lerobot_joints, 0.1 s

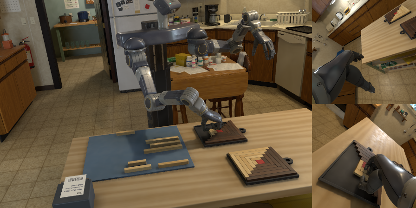R joints 0 53 -11 55 44 -91 -56, 592 -42 27, -7 2 -100, 29 96 0, 11, tips 18 28 107, 18 65 108, 7 43 73, -10 40 66, -21 39 59. L joints 90 86 -46 101 88 -97 8, 393 432 284, 0 0 -100, -100 0 0, 96, tips 15 12 123, 21 -106 124, 4 -106 125, -13 -107 122, -28 -104 102. Torso joints 551. Base. Camera 1614 -761 696, -85 36 -38, 42 90 -8
{"right_j1.pos": -0.4, "right_j2.pos": 53.3, "right_j3.pos": -11.2, "right_j4.pos": 54.7, "right_j5.pos": 43.6, "right_j6.pos": -91.4, "right_j7.pos": -56.2, "right_grip.pos": 11, "right_thumb_x.pos": 17.8, "right_thumb_y.pos": 28.5, "right_thumb_z.pos": 106.8, "right_index_x.pos": 17.6, "right_index_y.pos": 64.8, "right_index_z.pos": 107.9, "right_middle_x.pos": 6.6, "right_middle_y.pos": 43.3, "right_middle_z.pos": 73.5, "right_ring_x.pos": -9.8, "right_ring_y.pos": 40.0, "right_ring_z.pos": 65.5, "right_little_x.pos": -21.3, "right_little_y.pos": 39.3, "right_little_z.pos": 59.0, "left_j1.pos": 89.9, "left_j2.pos": 86.2, "left_j3.pos": -46.4, "left_j4.pos": 100.7, "left_j5.pos": 88.2, "left_j6.pos": -97.1, "left_j7.pos": 8.2, "left_grip.pos": 100, "left_thumb_x.pos": 15.1, "left_thumb_y.pos": 12.0, "left_thumb_z.pos": 123.1, "left_index_x.pos": 21.1, "left_index_y.pos": -105.7, "left_index_z.pos": 124.2, "left_middle_x.pos": 4.0, "left_middle_y.pos": -106.2, "left_middle_z.pos": 125.3, "left_ring_x.pos": -12.5, "left_ring_y.pos": -106.9, "left_ring_z.pos": 121.5, "left_little_x.pos": -28.1, "left_little_y.pos": -104.4, "left_little_z.pos": 102.2, "t1.pos": 550.6, "forward.pos": 0.0, "left.pos": 0.0, "turn_left.pos": 0.0}

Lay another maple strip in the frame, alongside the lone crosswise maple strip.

{"right_j1.pos": 2.5, "right_j2.pos": 51.8, "right_j3.pos": -10.3, "right_j4.pos": 59.1, "right_j5.pos": 42.0, "right_j6.pos": -92.4, "right_j7.pos": -52.1, "right_grip.pos": 11, "right_thumb_x.pos": 17.8, "right_thumb_y.pos": 28.1, "right_thumb_z.pos": 106.8, "right_index_x.pos": 17.6, "right_index_y.pos": 65.0, "right_index_z.pos": 107.9, "right_middle_x.pos": 6.6, "right_middle_y.pos": 43.4, "right_middle_z.pos": 73.1, "right_ring_x.pos": -9.9, "right_ring_y.pos": 40.3, "right_ring_z.pos": 65.1, "right_little_x.pos": -21.2, "right_little_y.pos": 39.3, "right_little_z.pos": 59.7, "left_j1.pos": 89.9, "left_j2.pos": 86.2, "left_j3.pos": -46.3, "left_j4.pos": 100.8, "left_j5.pos": 88.2, "left_j6.pos": -97.1, "left_j7.pos": 8.3, "left_grip.pos": 100, "left_thumb_x.pos": 15.1, "left_thumb_y.pos": 12.0, "left_thumb_z.pos": 123.1, "left_index_x.pos": 21.1, "left_index_y.pos": -105.7, "left_index_z.pos": 124.2, "left_middle_x.pos": 4.0, "left_middle_y.pos": -106.2, "left_middle_z.pos": 125.3, "left_ring_x.pos": -12.5, "left_ring_y.pos": -106.9, "left_ring_z.pos": 121.5, "left_little_x.pos": -28.1, "left_little_y.pos": -104.4, "left_little_z.pos": 102.2, "t1.pos": 550.5, "forward.pos": 0.0, "left.pos": 0.1, "turn_left.pos": 0.0}
